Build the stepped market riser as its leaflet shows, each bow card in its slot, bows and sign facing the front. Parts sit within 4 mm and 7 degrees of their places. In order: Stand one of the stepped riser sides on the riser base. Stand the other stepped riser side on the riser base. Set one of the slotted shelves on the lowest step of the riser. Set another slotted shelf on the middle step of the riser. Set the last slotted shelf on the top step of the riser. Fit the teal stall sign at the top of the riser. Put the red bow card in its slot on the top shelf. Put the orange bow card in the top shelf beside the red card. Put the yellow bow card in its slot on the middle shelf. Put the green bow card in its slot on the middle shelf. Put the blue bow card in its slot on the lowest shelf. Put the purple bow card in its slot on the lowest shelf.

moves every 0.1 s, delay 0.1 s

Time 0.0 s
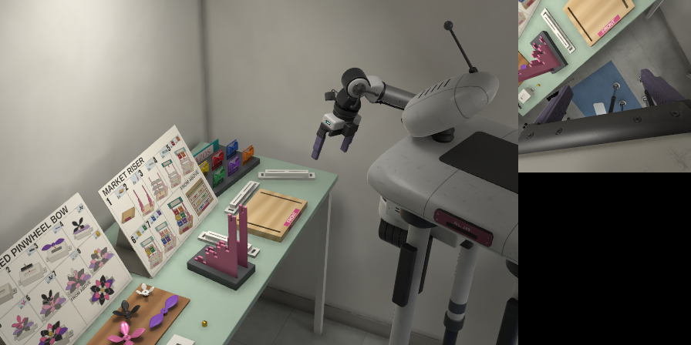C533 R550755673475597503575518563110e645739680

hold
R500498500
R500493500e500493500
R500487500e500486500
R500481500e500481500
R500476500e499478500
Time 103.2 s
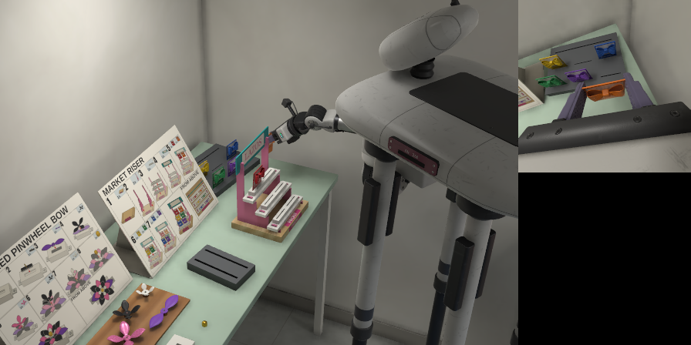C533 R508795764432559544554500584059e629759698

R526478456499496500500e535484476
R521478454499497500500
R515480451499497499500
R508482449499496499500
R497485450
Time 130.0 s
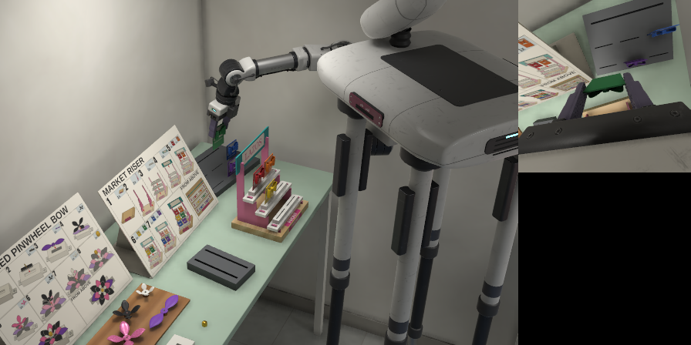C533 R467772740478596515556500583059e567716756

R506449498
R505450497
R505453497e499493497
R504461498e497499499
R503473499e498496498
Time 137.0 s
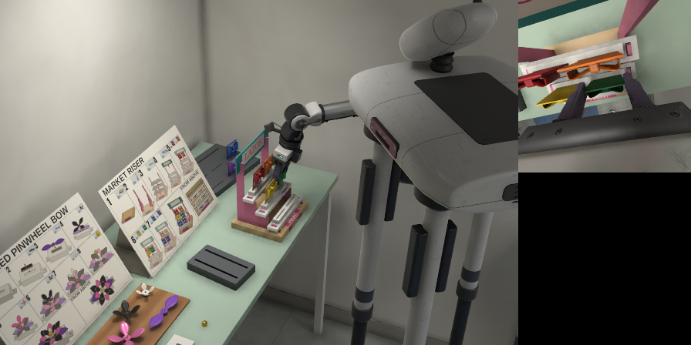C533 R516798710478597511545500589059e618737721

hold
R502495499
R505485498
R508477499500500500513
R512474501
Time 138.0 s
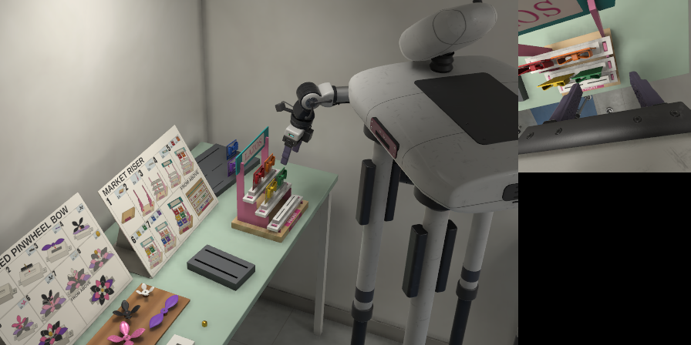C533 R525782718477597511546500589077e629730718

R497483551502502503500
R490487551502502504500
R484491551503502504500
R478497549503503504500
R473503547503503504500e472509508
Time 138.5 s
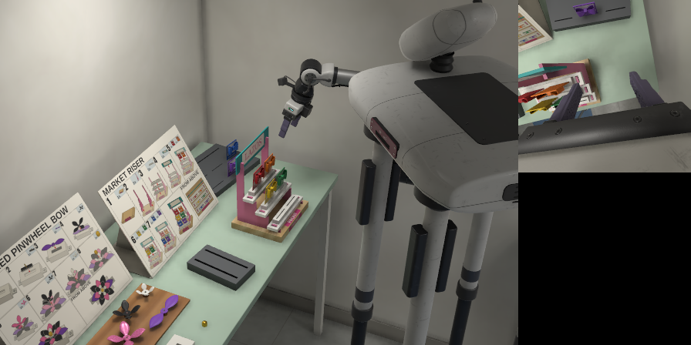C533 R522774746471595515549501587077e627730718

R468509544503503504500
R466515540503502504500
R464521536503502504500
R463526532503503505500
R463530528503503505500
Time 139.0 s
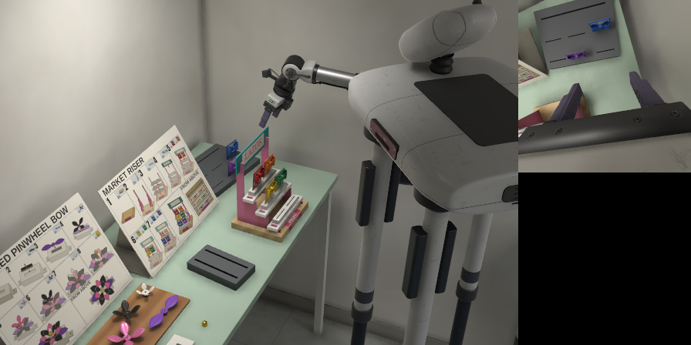C533 R506780769466592520553501585077e609735722

R464534525503503504500
R464536521503502503500
R465537518502501502500
R471534514502501502500
R478528509
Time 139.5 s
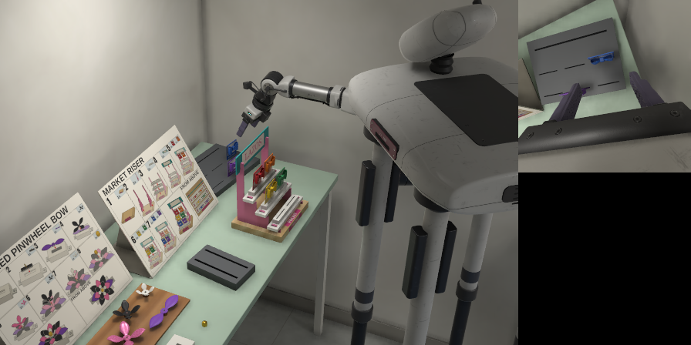C533 R487798782461589525556501583077e588745721

R486518505
R493508501
hold
hold
R500500500
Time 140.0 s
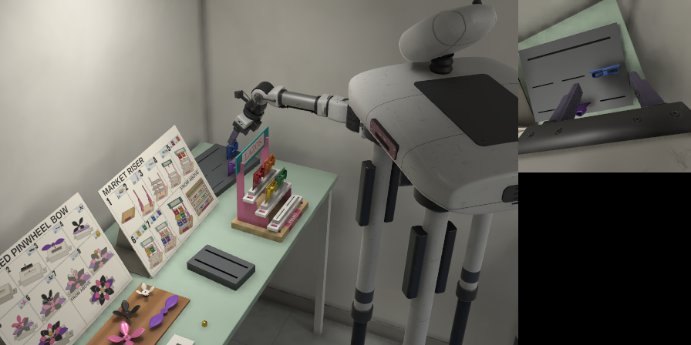C533 R481806784460588526556501583077e580749719

R497505502
R492512505
R489518507501500501500
R489520507
R490519507
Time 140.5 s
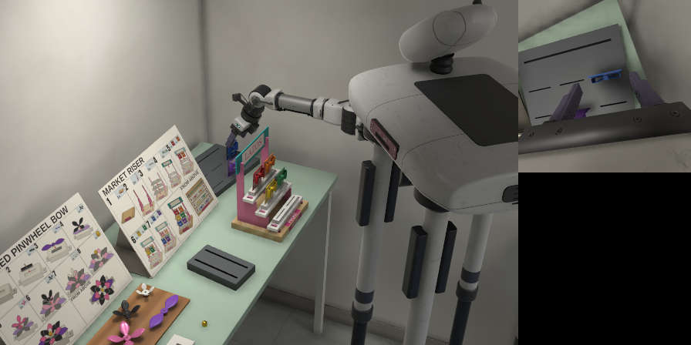C533 R478810786460588527556501583077e575751718

R491518506501500500500
R494513504
hold
R500501501
R501500501500500500460
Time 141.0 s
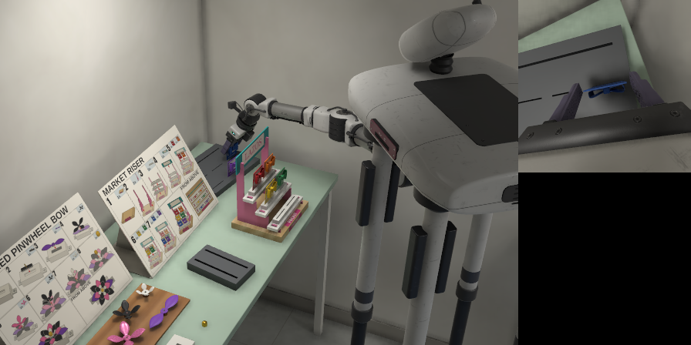C533 R474818789460587527556500583077e566755714

R500500500500500500460
R500500500500500500460
hold
R500500500
R500500500500500500460
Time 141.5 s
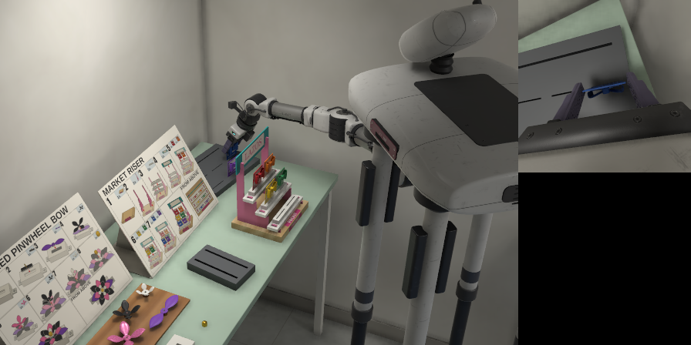C533 R474818789460587527556500583061e566755714

R500498500500500500490
R500489500500500500490
R500479500500500500490
R500474500
R500475500
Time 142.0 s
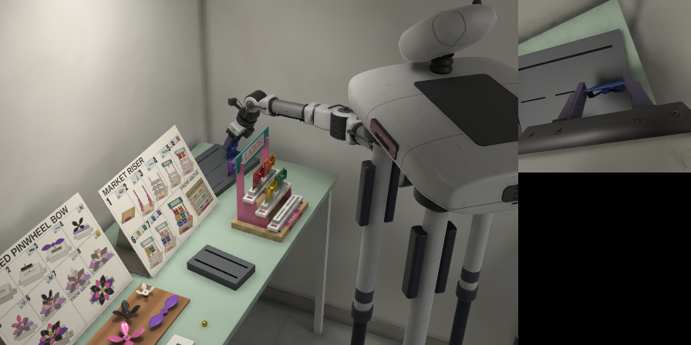C533 R474813789460587528556500583059e567753715

R499485500
hold
hold
hold
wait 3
R506490494
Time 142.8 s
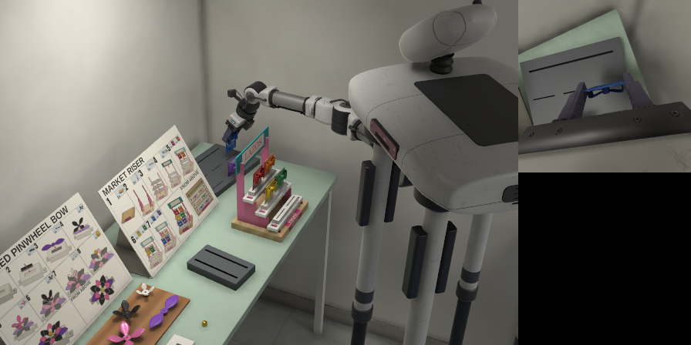C533 R474807789460587527556500583059e568749716

R511479488
R515468480
R515462472
R514459469499499499500
R512458468499498499500
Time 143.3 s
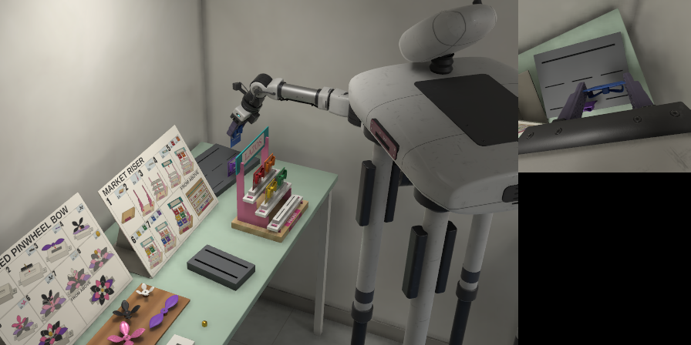C533 R479794781459587528556500583059e583743721

R510457467
R509458467499499499500
R509458466499498499500e516479500
R509458465e516480499
R510460464499498499500e515479498
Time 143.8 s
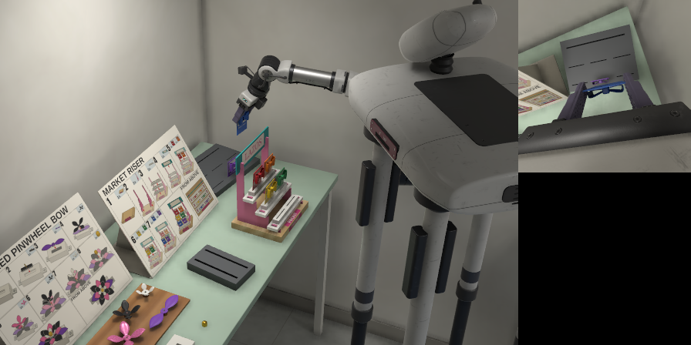C533 R485772763460588526554500584059e595731722

R510461463e514478497
R511463461499498499500e512480497
R512465459
R514469458
R515473455499498499500
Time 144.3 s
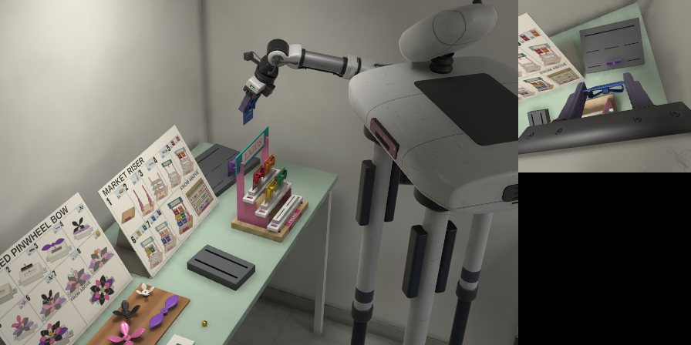C533 R491751743460588525552500586059e603720721

R518480453
R519488452499498499500
R521498452
R523508452499498499500
R523519455
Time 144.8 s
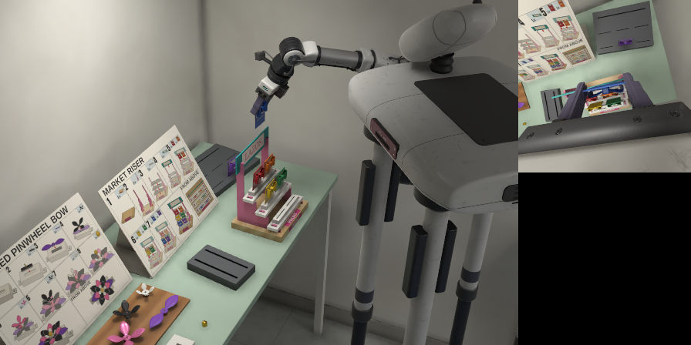C533 R501743718460589523549500587059e612713718

R521527460e516511501
R519535465499498500500
R518541469499498499500
R516545474499499499500
R513547478
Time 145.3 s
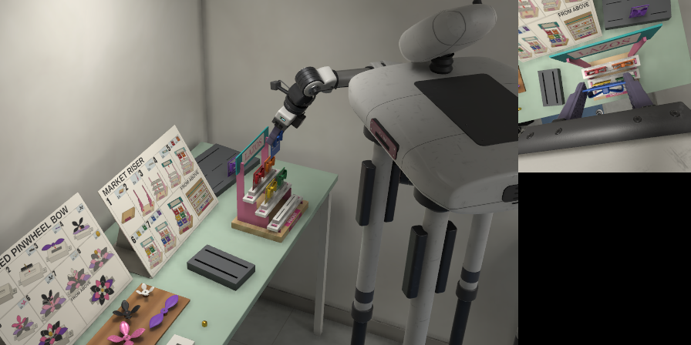C533 R512759697460589521547500588059e619718718

R510549483499499500500
R508551486
R505552490
R502550493
R500544497
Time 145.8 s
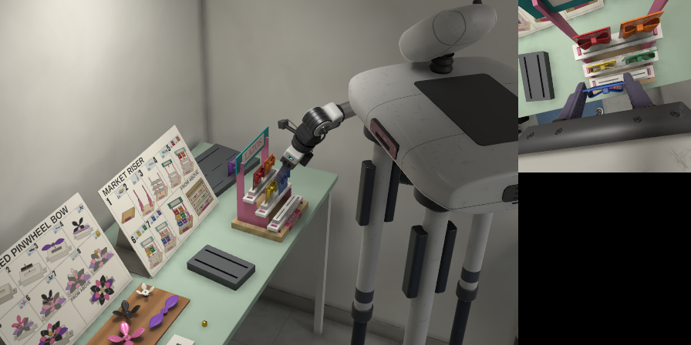C533 R517786688460589520546501589059e621729720

R498534499
R498519500
hold
hold
hold
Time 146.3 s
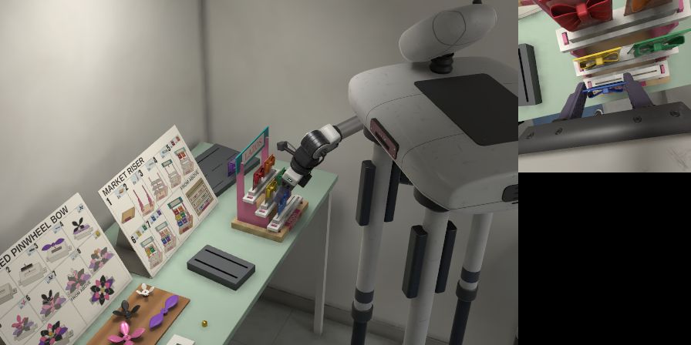C533 R517801687460589520546501589059e619738721

R499504502501499501500
R497507503
R498507502501499501500
R499506501
R500506500
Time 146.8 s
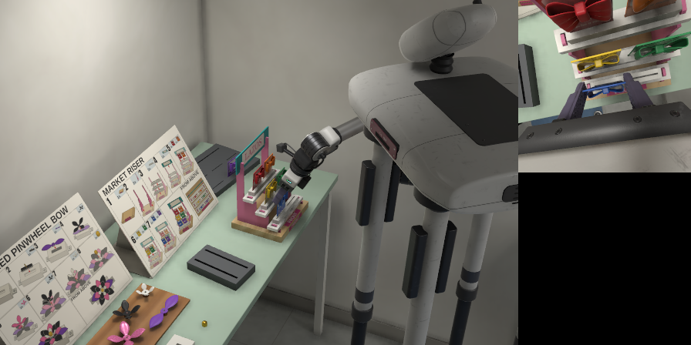C533 R516803688458589520544500590059e619739721

R500507500
R500508500
R500507500
R499506500
R499506500
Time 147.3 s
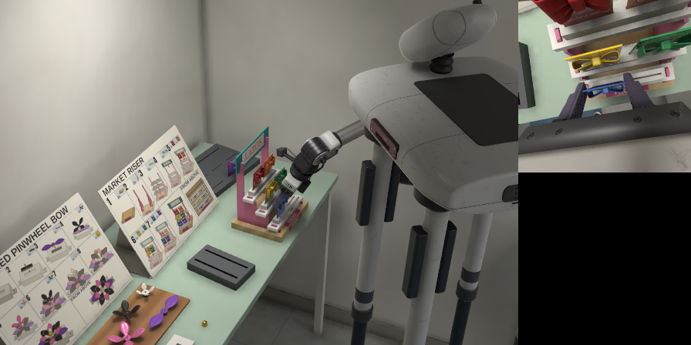C533 R516807688458588520544500590059e619742721

hold
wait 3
R500500500500500500510
R500500500500500500505
hold
hold
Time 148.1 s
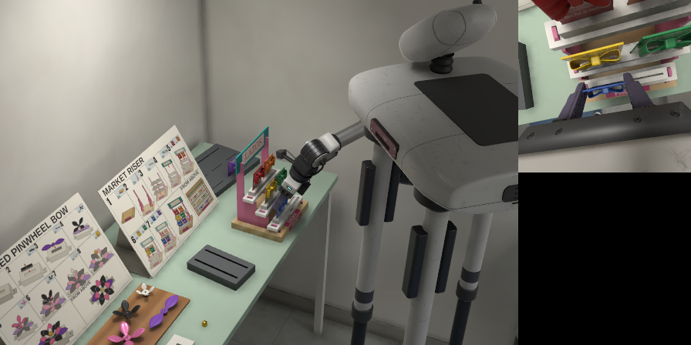C533 R516808688458589520544500590064e618743721

R503496499
R507487497
R509480498
R508477500
R506472507500500499513
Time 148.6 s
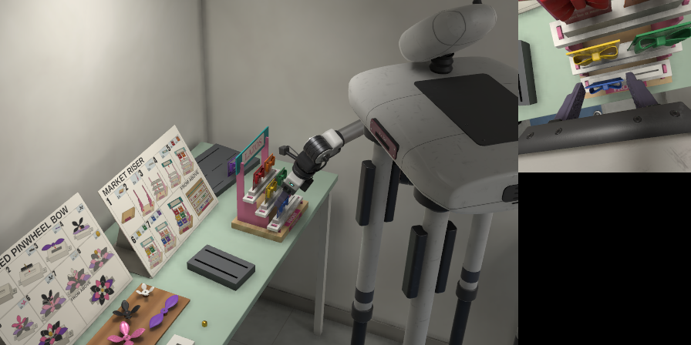C533 R518803687458588520544500590064e621740720

R505464514500501498500
R502459521499501498500
R499457526498501497500
R495458529497502496500
R492460531497502495500
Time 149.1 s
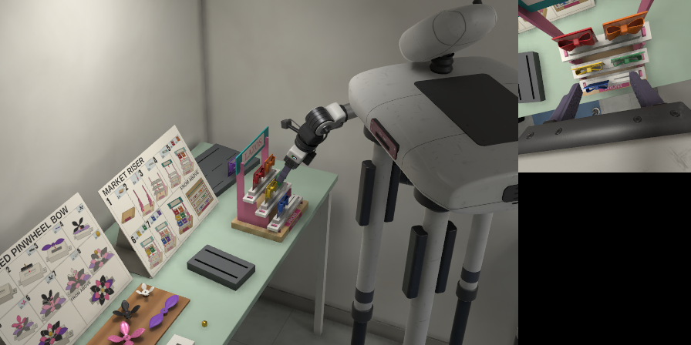C533 R520783696461590520546500589077e627727718

R488462533498502495500
R485466536498502496500
R482471538498502496500
R480476541498502496500
R477484542498502495500
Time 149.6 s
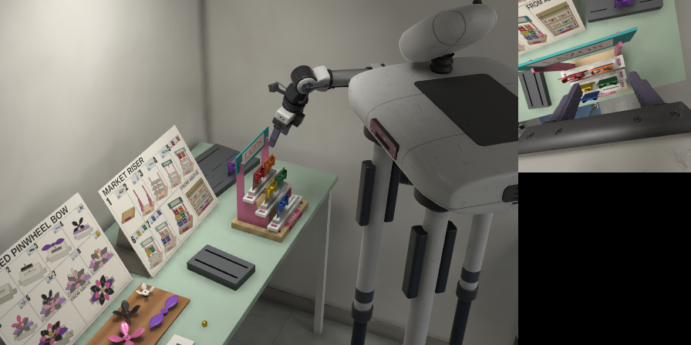C533 R513764715470594517549500587077e620718718

R474493543497502495500
R472503543498502496500
R472514541498502496500
R474524537498502496500
R476532532498502496500
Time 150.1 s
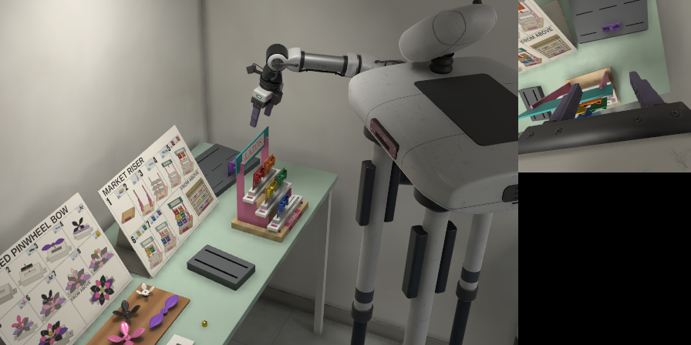C533 R499762737479597512552501585077e601717720

R478539528498503496500
R480543525498503496500
R482546521499502496500
R483549517499501497500
R484550515499501498500
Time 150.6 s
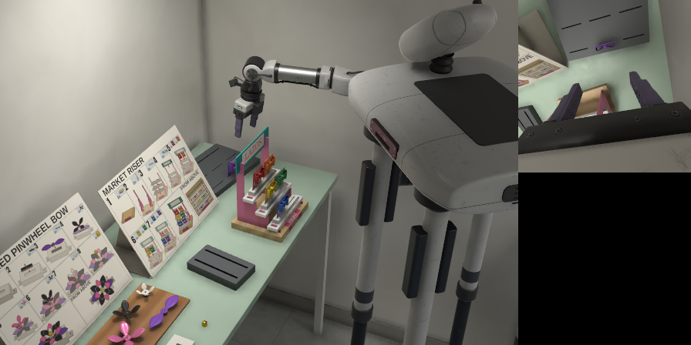C533 R488782752487599508556501583077e582727720

R485549513500501499500
R486543511
R488534509
R491522505
hold
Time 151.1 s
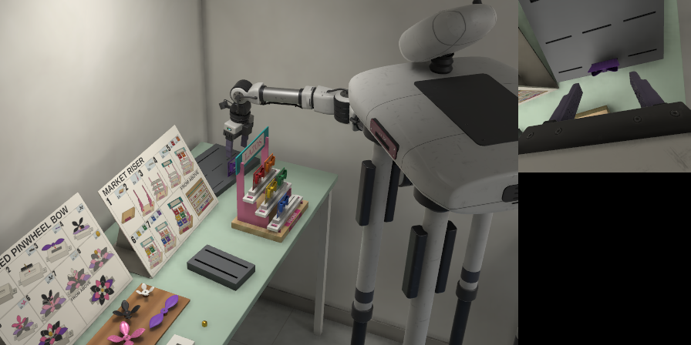C533 R480805759490599507556500583077e568740716

R499502501
hold
hold
hold
R498511501
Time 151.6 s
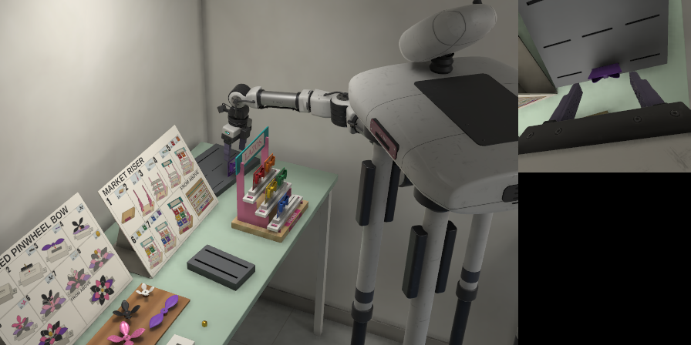C533 R479808759489599507556500583077e566741716

R497522502501500501500
R496526502
R497521503
R498512501
R499504500
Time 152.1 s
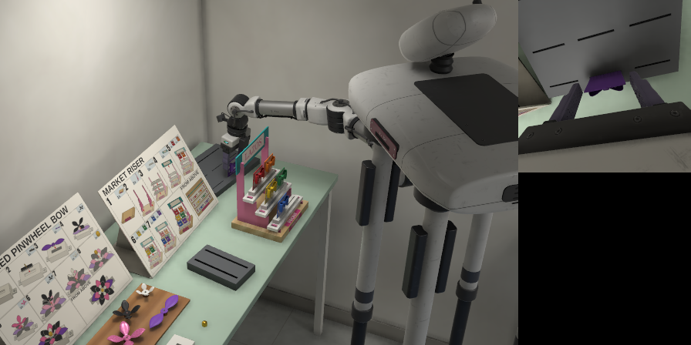C533 R477818760489599508556500583077e564746714

hold
R501500500500500500460
R501500500500500500460
R500500500500500500460
hold
R500500500500500500460
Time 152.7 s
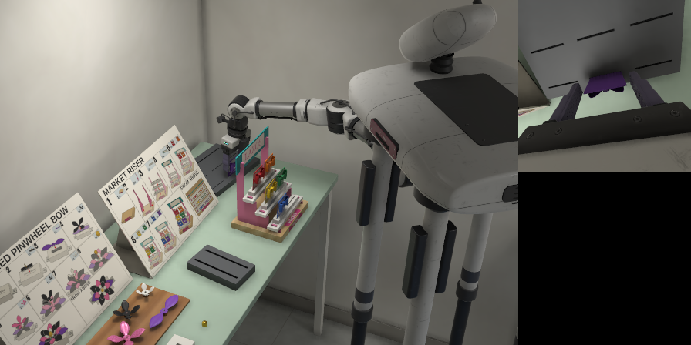C533 R477818760489599508556500583071e564747714

R500500500500500500460
R500498500500500500490
R500489500500500500490
R500478500500500500490
R500474500
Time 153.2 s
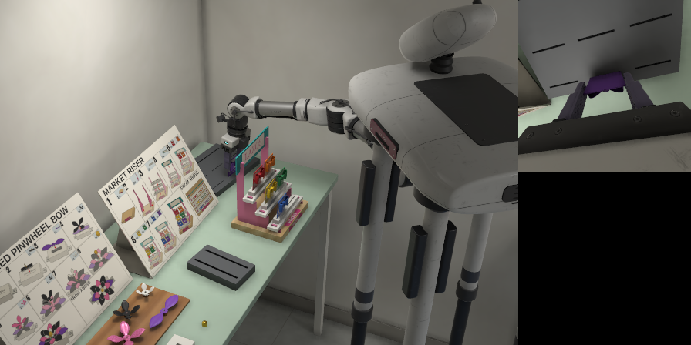C533 R477817760489599508556500583059e564746715

R500476500
R500486500
R500495500
R500500500
hold
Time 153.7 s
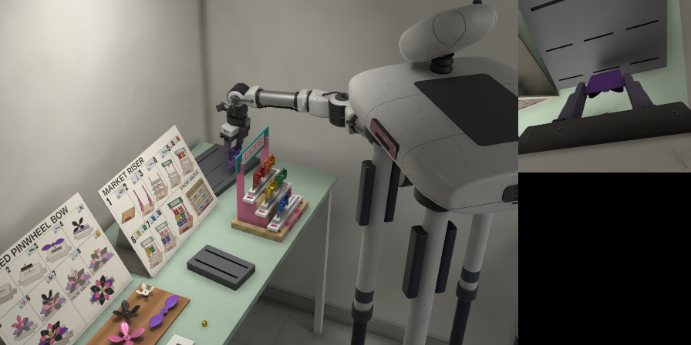C533 R477807760489599508556500583059e565741715

hold
hold
R502488498
R505474495
R508460492
R510454489500499500500
